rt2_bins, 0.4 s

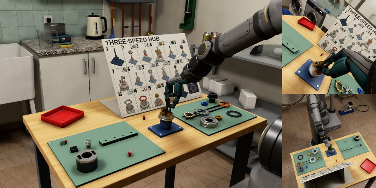R 483 -75 86, 0 16 -99, 100 0 0, 3, tips 13 29 104, 13 52 105, 6 37 54. Base. Camera -116 465 422, 77 -54 -36, -56 -83 3

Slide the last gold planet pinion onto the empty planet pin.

0 128 128 125 128 128 128 255 128 128 128 128 128 128 128 128 128 128 128 128
